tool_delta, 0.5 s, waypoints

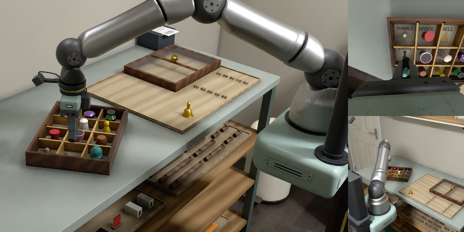R -207 742 1251, 1 100 0, -2 0 100, 15. Camera 834, 4 47 88, 100 -8 0

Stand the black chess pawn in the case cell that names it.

R504497509500501500485
